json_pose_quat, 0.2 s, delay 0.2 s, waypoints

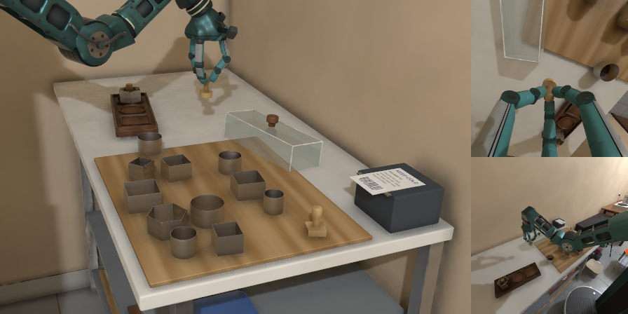R 592 -225 153, 0 -1 -100, -58 81 -1, 13, tips 0 -15 152, 12 7 152, -13 8 152. Camera -629 -808 541, 85 35 -40, 39 -92 2
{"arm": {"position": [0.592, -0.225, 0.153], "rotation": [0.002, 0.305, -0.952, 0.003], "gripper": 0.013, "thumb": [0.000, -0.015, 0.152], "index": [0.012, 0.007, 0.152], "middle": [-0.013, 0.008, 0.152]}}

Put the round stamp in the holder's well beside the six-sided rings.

{"arm": {"position": [0.616, -0.123, 0.153], "rotation": [0.001, 0.358, -0.934, 0.001], "gripper": 0.000, "thumb": [0.000, -0.009, 0.150], "index": [0.003, 0.001, 0.148], "middle": [-0.004, 0.003, 0.148]}}
